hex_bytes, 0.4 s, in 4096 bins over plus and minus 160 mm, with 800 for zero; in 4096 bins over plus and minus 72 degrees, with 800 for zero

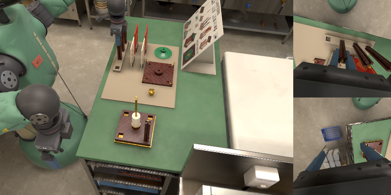R -217 621 289, 0 100 0, 7 0 100, 110. L -108 755 928, 0 100 0, 14 0 99, 20. Base. Camera 896, 3 80 61, 100 -4 0

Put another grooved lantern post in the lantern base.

8008008008008008000007F87F5685800800800FFF800800800
